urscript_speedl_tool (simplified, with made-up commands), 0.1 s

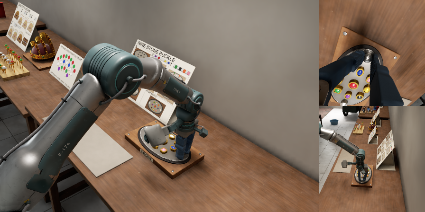R 134 733 809, 0 100 -2, -62 -2 -78, 21. Base. Camera 785, 4 54 84, 100 -7 0

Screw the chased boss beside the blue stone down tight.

speedl(in_tool([-0.019, 0.000, 0.001, -0.01, -0.04, 1.99]), a=5)
rq_move(210)
set_base([0.000, 0.000, 0.00])
